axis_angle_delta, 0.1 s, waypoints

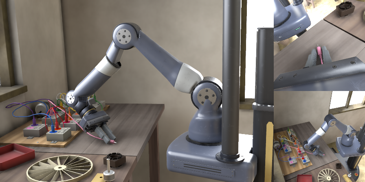R 396 156 16, -78 15 -61, 19 98 -1, 21. Base. Camera -314 1203 458, 48 -86 -20, -88 -48 -4

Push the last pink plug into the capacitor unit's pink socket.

position: 0.0 0.0 0.0; gripper: 0.0
base: 0.1 0.0 0.1
